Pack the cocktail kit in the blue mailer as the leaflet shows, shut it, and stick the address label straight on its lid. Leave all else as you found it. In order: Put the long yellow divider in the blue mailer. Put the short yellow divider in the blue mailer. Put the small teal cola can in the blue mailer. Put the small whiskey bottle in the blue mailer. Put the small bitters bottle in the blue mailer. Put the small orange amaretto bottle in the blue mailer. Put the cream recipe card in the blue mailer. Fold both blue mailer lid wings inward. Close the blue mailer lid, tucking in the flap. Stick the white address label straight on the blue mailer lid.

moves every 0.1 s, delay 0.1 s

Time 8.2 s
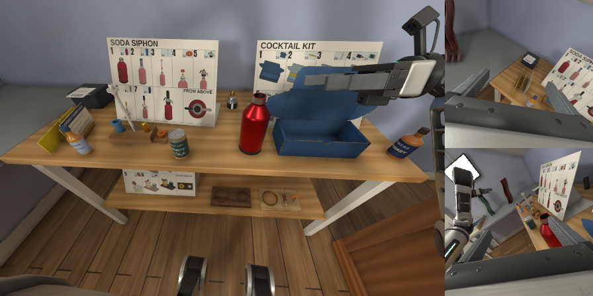C546 R546529323403513519522532592110e607572261 L367509302462541583590498543110e450479294

hold
R500498500 L500498500
R500494500e500494500 L500494500e500494500
R500489500e500488499 L500489500e500488500
R500484500e500483499 L500484500e500483500
R500480500e500480500 L500479500e500480500
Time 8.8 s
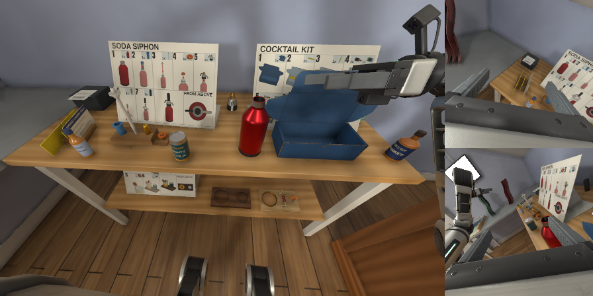C546 R545528323403513519522532592110e607572261 L367509302462541583590498543110e450479294

R500475500e500477502 L500475500e501478499
R500474500e500477502 L500474500e501478499
R500478500e500478501 L500477500e500479500
R500480500e500480499 L500480500e500479500
R500480500e500480500 L500481500e500480500
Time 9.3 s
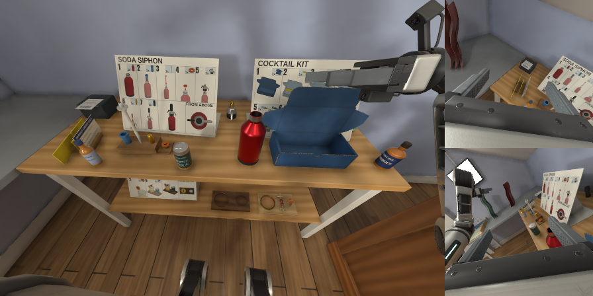C546 R546527323403513519522532592110e607571262 L367507302462541583590498543110e450479294

R500479500e500480500 L500480500e500480500
R500479500e500479500 L500479500e500480500
R500481500e500480499 L500480500e500480500
R500481500e500480499 L500481500e500480500
R500480500e500480500 L500480500e500480500
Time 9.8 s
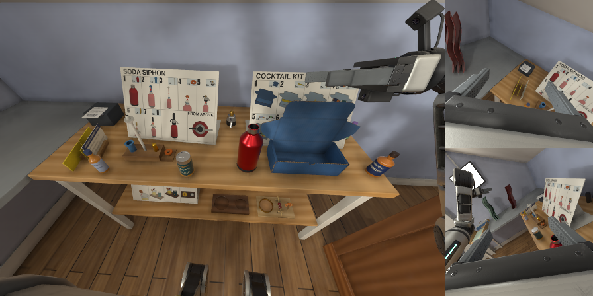C546 R546527323403513519522532592110e607572262 L367507302462541583590498543110e450480294

R500480500e500480500 L500480500e500480500
R500481500e500480500 L500481500e500480500
R500480500e500480500 L500481500e500480500
R500480500e500480500 L500480500e500480500
R500480500e500480500 L500480500e500480500
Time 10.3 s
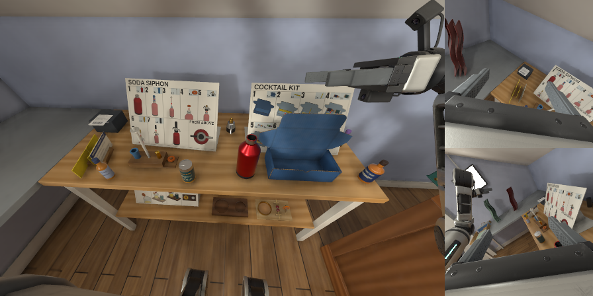C546 R546527323403513519522532592110e607571262 L367507302462541583590498543110e450479294

R500480500e500480500 L500480500e500480500
R500483500e500482498 L500483500e499481501
R500488500e499485497 L500488500e499483502
R500494500e499492498 L500494500e499490501
hold
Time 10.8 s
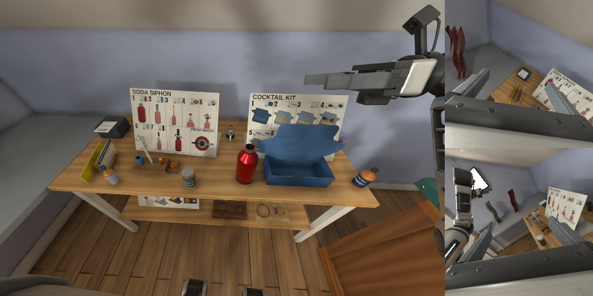C546 R546529323403513519522532592110e607572261 L367509302462541583590498543110e450480294

hold
hold
hold
hold
R503503501498502497500
R506508502496504493500
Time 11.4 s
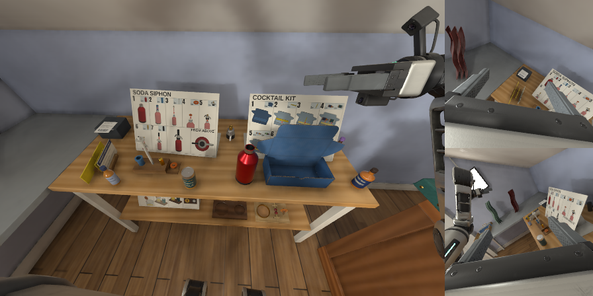C546 R546529323403514520523533591110e608571261 L367509302462541583590498543110e450479294

R511516502493507487500
R515522503490510483500
R518525504489513481500
R520526505489515480500
R521526505490516480500
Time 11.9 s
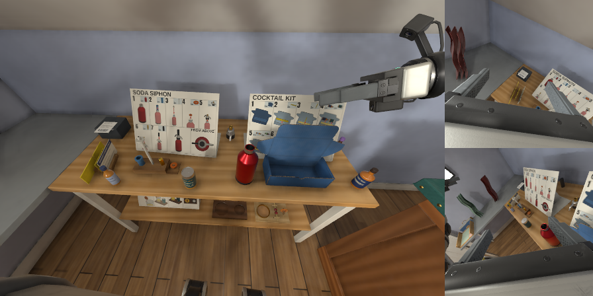C546 R556543325421551534556536575110e617562255 L367509302462541583590498543110e450479294

R522526505491517481500
R522526504493519482500
R522525504494520482500
R523524504495521483500
R523524504497521484500
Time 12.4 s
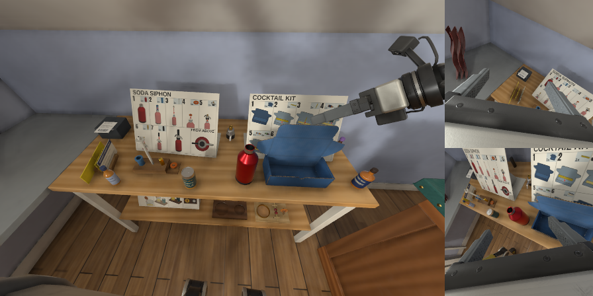C546 R567555327455576548586521547110e623554250 L367509302462541583590498543110e450479294

R523524504499521485500
R522522504500521486500
R517516503501516490500
R511509502501510494500
R506504500500505497500
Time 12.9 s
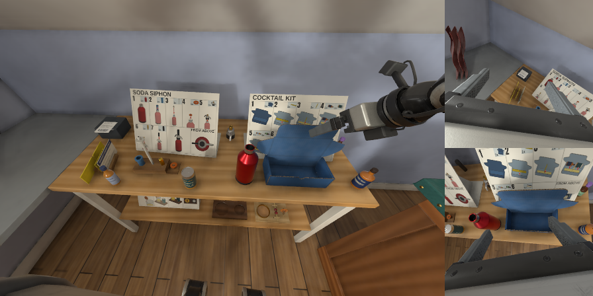C546 R577565329490582557599501516110e624553248 L367509302462541583590498543110e450479294

R501501500
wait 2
R500500500
L499500500
L498501498499499501500
L495503497497498501500
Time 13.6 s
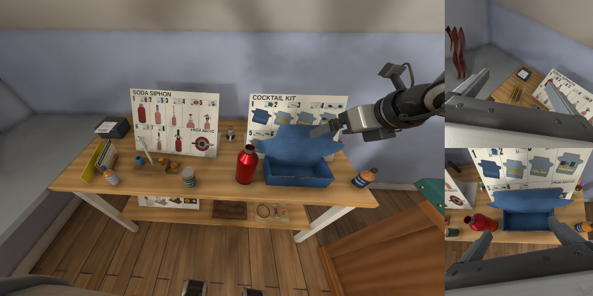C546 R577566329491582557599501515110e624553249 L367509302461542582590499544110e450480294

L493505495496497501500
L491507493495496502500e494509508
L489508491493496503500e492512511
L487508489491495504500e492513511
L484508486490493504500e491515511
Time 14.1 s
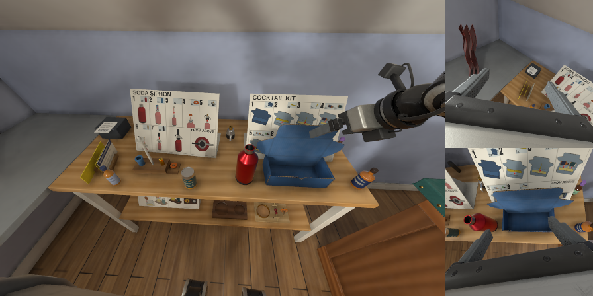C546 R577566329491582557599501515110e624553248 L361513298453549574587508549110e446485299

L483509483489493505500e489518512
L482509481488492506500e488521512
L481507478486492507500e487523513
L481504475484491508500e485525512
L480502473483490508500e484528512
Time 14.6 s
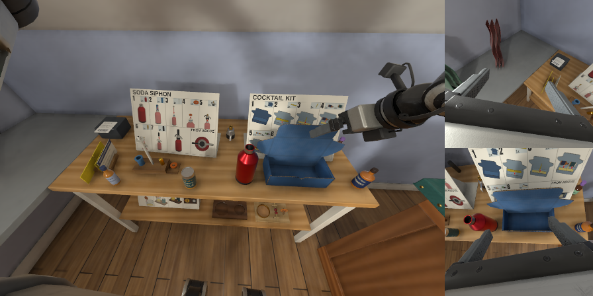C546 R577566329491582557599501515110e624553249 L350517285435559548574535557110e439496305

L480500471481490509500e483531511
L481496469479490510500e482533510
L483490468478489511500e480535507
L485484468477489512500e480536505
L487478469475490513500e478538502
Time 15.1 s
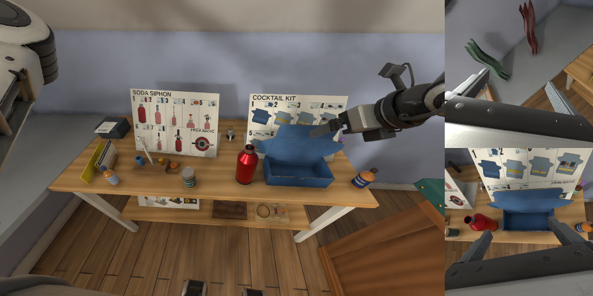C546 R577566329491582557599501515110e624553249 L341513269419557513555567550110e429515310

L490472471473490514500e477540499
L493467475472489515500e476541495
L497461480471489515500e476541492
L502455487469489516500e476540488
L507451495468490517500e474538483
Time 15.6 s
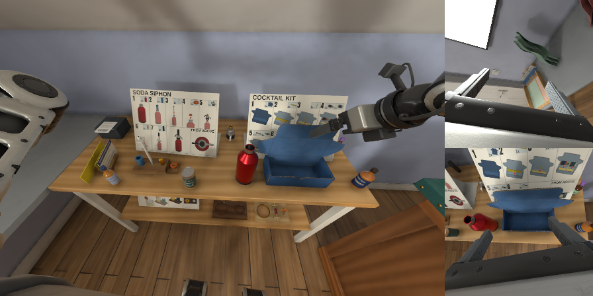C546 R577566329491582557599501515110e624553249 L339493257408526471524596511110e415536307

L512448505466490517500e473536479
L516448515465490517500e474533476
L520449526464491518500e475530473
Re498503501 L523452536462492519500e476528471
L523457544457492519500
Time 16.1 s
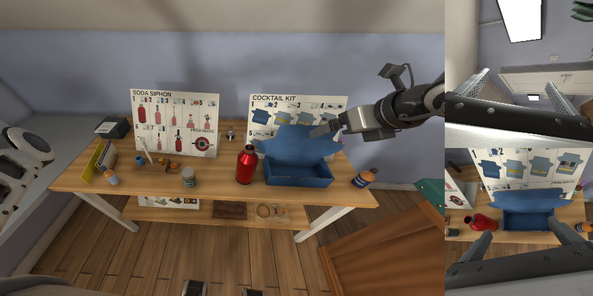C546 R577566329491582557599501515110e624554249 L350462270418461458493580440110e401554293

L522464550452491519500e483525470
L522471553451489520500e486523471
L525478553453487522500e488520472
L530487552456486524500e490517472
L536496551459486526500e491515471
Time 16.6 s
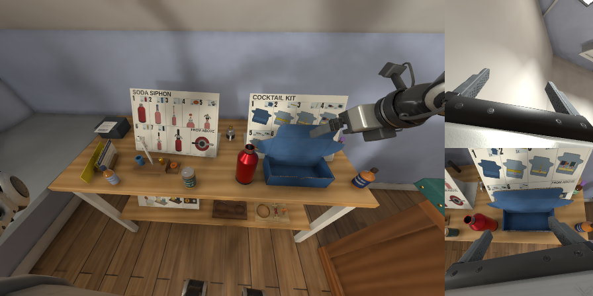C546 R577566329491582557599501515110e623554249 L362450296447415497495507400110e394566277

L542504549463485530500e491513471
L546512547467486533500e490510471
L551521545471486536500e490507471
L557531545474486540500e490503471
L563543550476486543500e490499475
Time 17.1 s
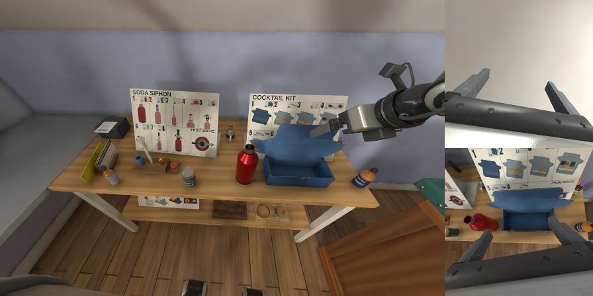C546 R577566329491582557599501515110e623554249 L390459323502411545538459417110e388571261

L573559557478487547500e491495482
L586572557481494550500e492492491
L589573544483505544500e495490502
L585566525483514535500e498491511
L577560511481518528500e500491516
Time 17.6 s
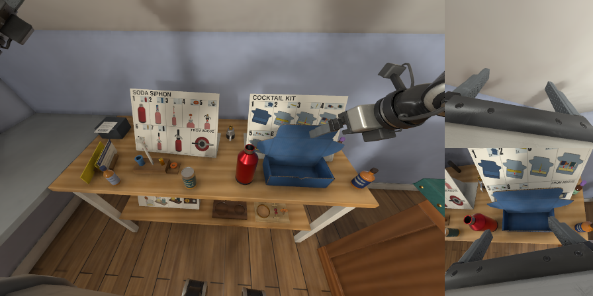C546 R577566329491582557599501515110e623554249 L439499348564463567565480427110e385567259

L567558503479516524500e500491517
L555558499478512523500e501490517
L542557498478509523500e501490517
L530555497478505522500e501489516
L520554497480501522500e501489514
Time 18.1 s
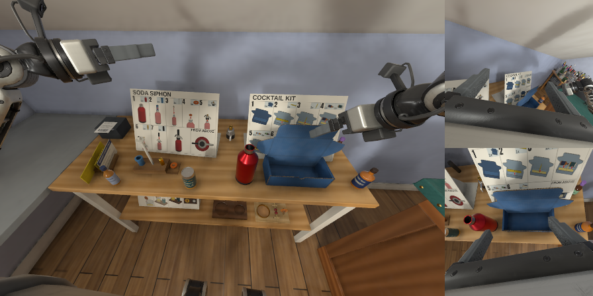C546 R577566329491582557599501515110e623554249 L463531347579521557561476425110e386562268

L511550496482498521500e501490512
L503545496483495520500e500490511
L496540497485493519500e500491510
L491535498488492517500
L489530498490491516500
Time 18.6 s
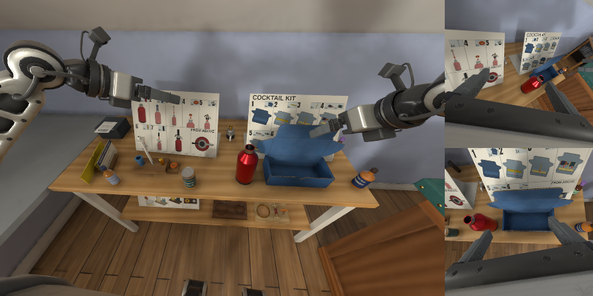C546 R577566329491582557599501515110e623554249 L462554345557562554577481439110e386557273

L487525498491490515500
L486521499493490513500
L485517499494491511500
L486513499495492510500e499493504
L488510499497493508500e499492503
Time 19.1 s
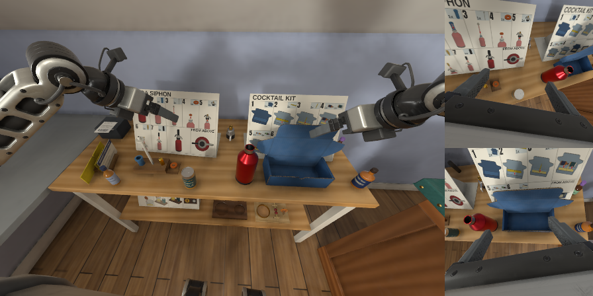C546 R577566329491582557599501515110e623554249 L455563345534578553589493454110e386554276

L489508499498494507500e500495502
L491506499498495506500e501497503
L494504499499496504500
L496502500499497502500
hold
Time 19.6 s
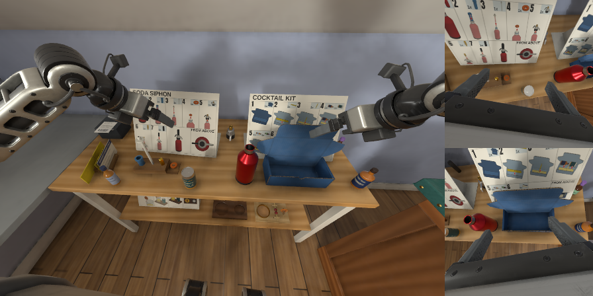C546 R577566329491582557599501515110e623554249 L451566344521582553593500463110e386552277

hold
L499500500500500500460
L494502498500499500460
L485506497499498500460
L472511494499495500460
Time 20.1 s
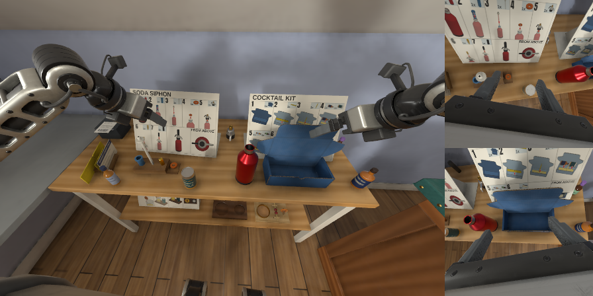C546 R577566329491582557599501515110e623554249 L447567344520582553593500465053e384551274

L461514492498493500469
L455516490497492500500
L453517490497491501500
L453518490498491501500
L454517489498492500500
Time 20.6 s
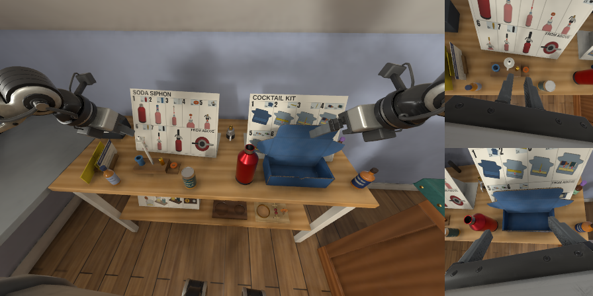C546 R577566329491582557599501515110e623554249 L423576339511585552598499480022e373530253

L453517489497492500500e501449476
L452517490497491500500
L453517490497491500500
L453518489497491501500
L453518489498491501500
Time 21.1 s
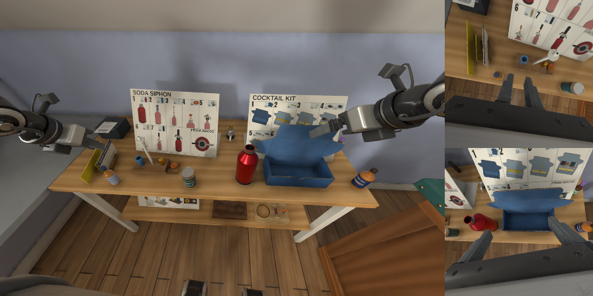C546 R577566329491582557599501515110e623554249 L395587333502588548600499498022e375510243

L453517489498491501500
L453517490497492500500
L453518490497492500500
L454517490497491501500
L458515490497492501500
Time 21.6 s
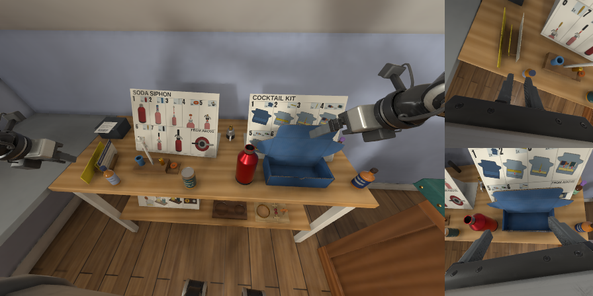C546 R577566329491582557599501515110e623554249 L369597327494590543599500514022e375509242

L469512492498494500500
L481507495499496500500
L491503498
hold
hold
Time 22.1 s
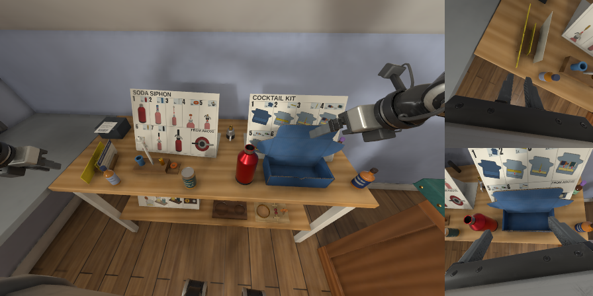C546 R577566329491582557599501515110e623554249 L361600325492591542598500519022e374511242

hold
L499505503
L498513506
L497524511
L496533515500500501500
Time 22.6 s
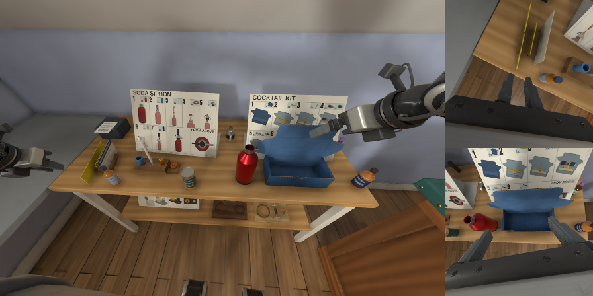C546 R577566329491582557599501515110e623554249 L361605328492591542598500519022e373516245

L496538517
L496539518
L496535517
L496530514500501501500
L497523511
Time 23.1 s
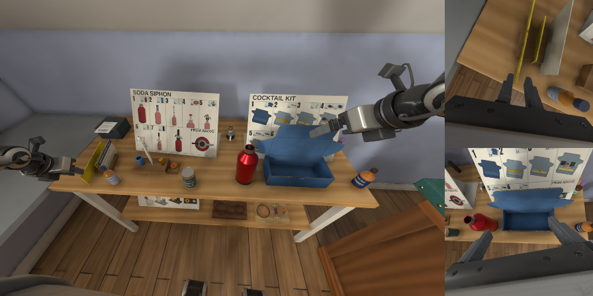C546 R577566329491582557599501515110e623554249 L359625337492591541598501518022e374537254

L498518508
L499512506
L499507504
L499503502
hold
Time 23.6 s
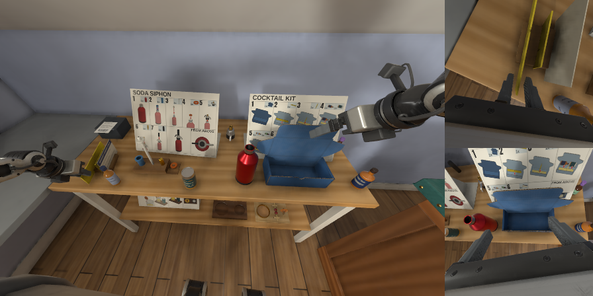C546 R577566329491582557599501515110e623554249 L358631340491591541598501518022e375544257

hold
hold
L500500499500500500478
hold
L500500500
hold
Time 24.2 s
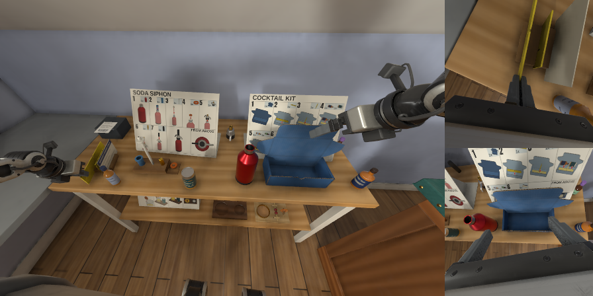C546 R577566329491582557599501515110e623554249 L358631340491591541598501518002e375544257

hold
hold
R496498500500497499460 L500492500
R490496500499492499460 L500483500
R483493499498484499460 L500470500500499499500
R477491499498478499460 L501459500
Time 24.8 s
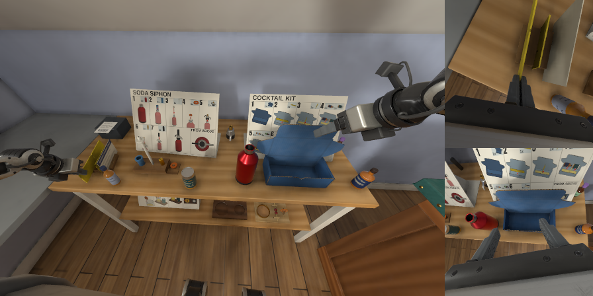C546 R573564329485583554596500528053e622554252 L358624340491591542598501519002e374539255

R474490498497476499500 L504452501500501499500
R473489498497475499500 L508451502500503499500
R474488498498474498500 L517454504499504497500
R474488498498474498500 L526458507498506496500
R474488498498474498500 L532460508498508495500
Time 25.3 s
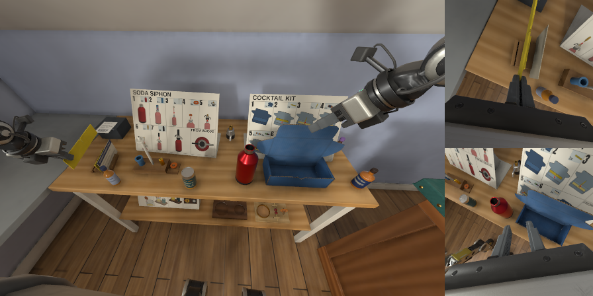C546 R560559328467586539575499566030e617553264 L364600341496591541599498514002e373527250

R474488498498474498500 L536462509499510495500
R474488498498474497500e487486524 L538462509499510495500
R475489497498475497500e487482523 L538464509498510494500
R476489497499476498500e488480520 L539467509498511494500
R478490498499477498500e489479517 L542469509499511495500
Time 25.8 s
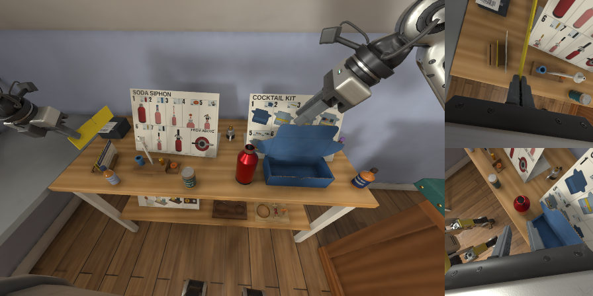C546 R546552327457589516535500594030e609545277 L384579346512592537599489496002e373531254

R484492499500483498500e491482513 L544473508499512495500
R490495499500489499500e494489508 L546477507499514495500
R495498499500495500500e497495503 L548482506500515495500e510517527
L551485506500516496500e512513527
R500500500500500500500 L553489505501517496500
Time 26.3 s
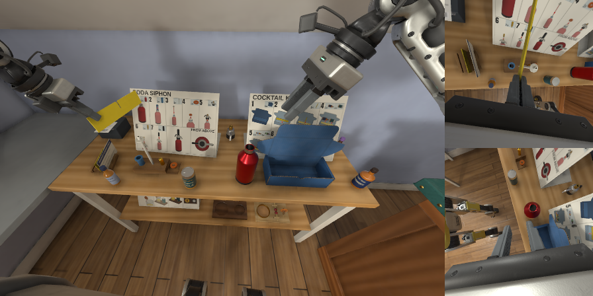C546 R539549326457590506512499599030e606539281 L409566349529591531594480471002e379541268

L554491505501518496500
L554494503501518496500
L554495500502519496500
L553497497502521497500
L553498495503522499500
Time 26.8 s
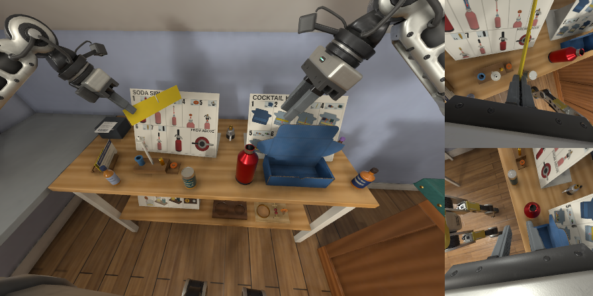C546 R539549326457590506512499599030e606539281 L439562350544587520576475440002e389547283

L553501493504523499500
L552502490505523499500
L551502488505524500500
L549501486506525501500
L547500483507525502500
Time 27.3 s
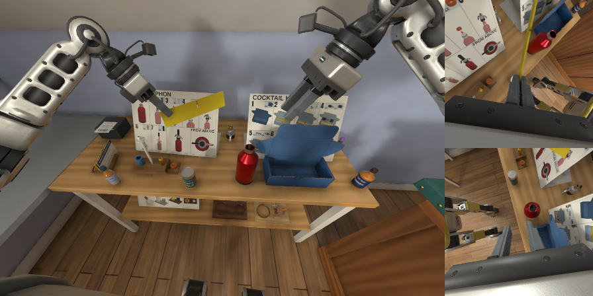C546 R539549326457590506512499599030e606539281 L468563345550586505541482411002e402551295

L543499480508525503500
L539498478508526504500
L535497478508524505500
L526497483507518504500
L516498489504512502500
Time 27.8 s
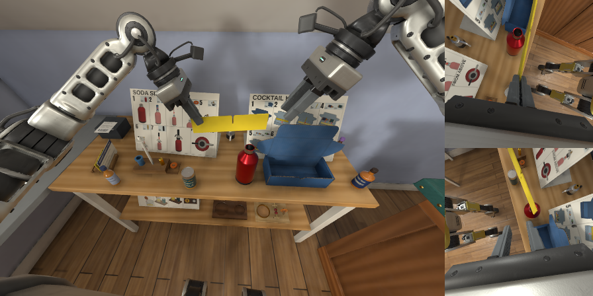C546 R539549326457590506512499599030e606539281 L490562334543590496496498400002e415550304

L507499495e503495503
L502500498500502500500
hold
hold
R495510500
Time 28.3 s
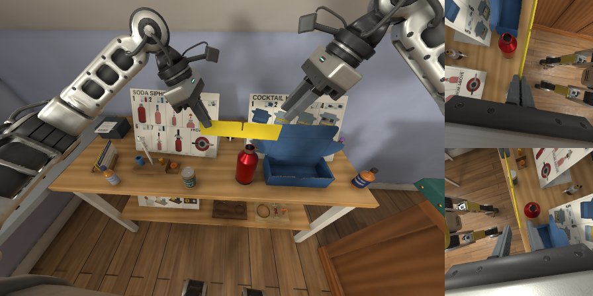C546 R539549326457590506512499599030e606539281 L493561332542591495488500401002e416548304

R490521500
R488524501
R489522501
R492517501499500500500
R496510500
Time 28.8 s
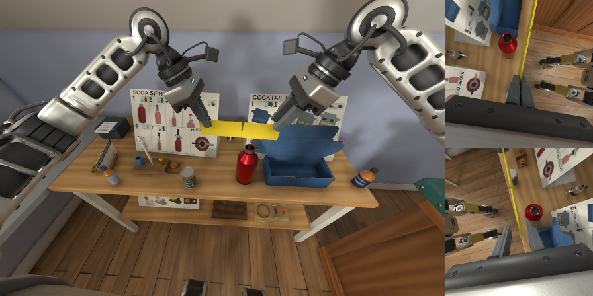C546 R534559326457590505512500599030e605545281 L493561332542591495488500401002e416548304

R498504500
hold
hold
R500500500500500500470
hold
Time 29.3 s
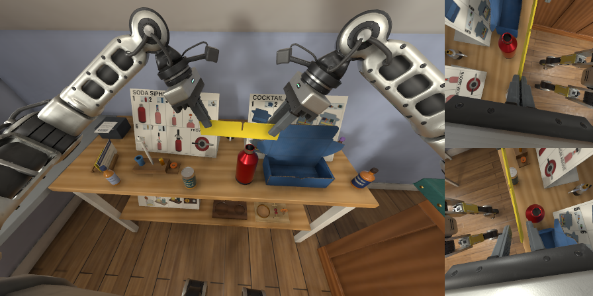C546 R533561326457590505512500599013e604546281 L493561332542591495488500401002e416548304

hold
R500500500 L500500501500499500500
hold
hold
L500500500500499500524
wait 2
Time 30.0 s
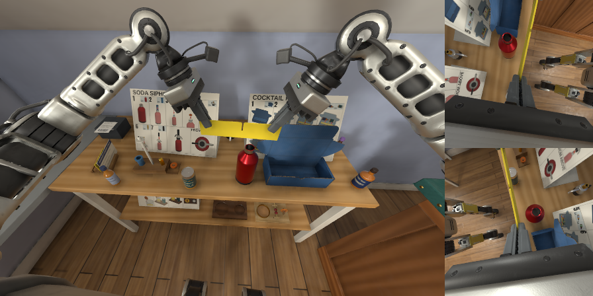C546 R533561327457590505512500599002e604546281 L493561332542591495489500401026e416548304

hold
L498496500
L496490501
L494486501e494485501
L493485501e492483500
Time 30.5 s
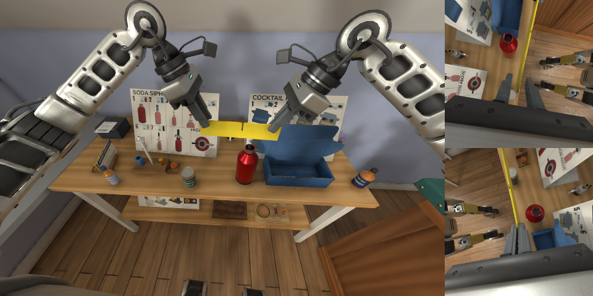C546 R533561327457590505512500599002e604545281 L491557332542591495489500401026e414545305

L494488500
L497495500
L500499500
hold
hold
L495489500500501500500
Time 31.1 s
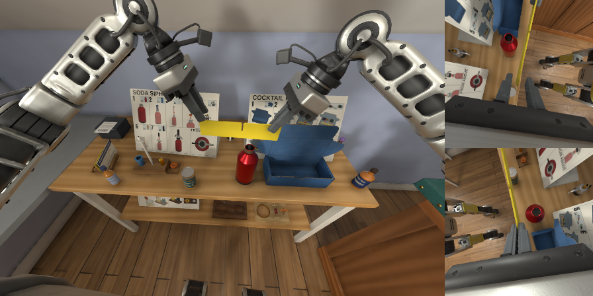C546 R533561327457590505512500599002e604546281 L490554332542591495489500401026e413543305

L488480501500500500496e493485499
L477485503500495501500e483486493
L467497505500489501500e474496485
L460510506500484501500e467505477
L457520506500481501500
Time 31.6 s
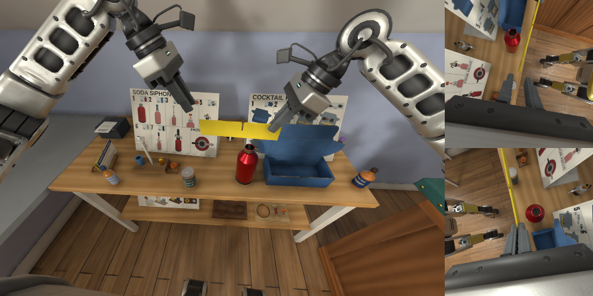C546 R533561327456590505512501599002e604545281 L478549334542591500500500400022e402539299

L456524506500480501500
L455524506500480502500
L454523506499480502500
L455524506499480501500
L455524506500480501500
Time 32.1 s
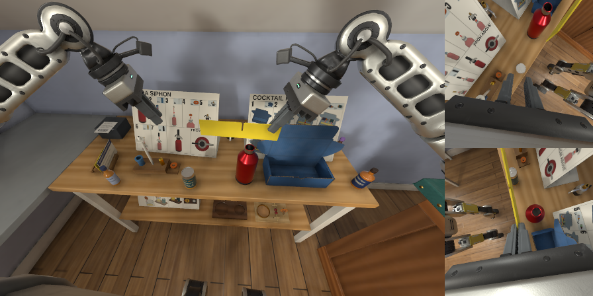C546 R533561327457590505512500599002e604546281 L453562337537592514538499407022e385541280

L454524506500480502500
L454523506499480502500
L455524506499479501500
L455524506499479501500
L454524505499480501500
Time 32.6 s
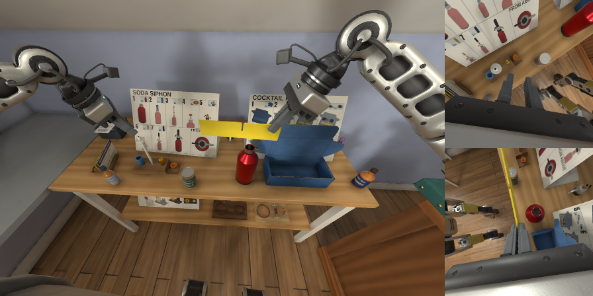C546 R533561327457590505512500599002e604546281 L428576341527593526570500429022e377538264

L454523505499480501500
L454523505499480501500
L454524505499480501500
L454524505499479501500
L454523505499479501500
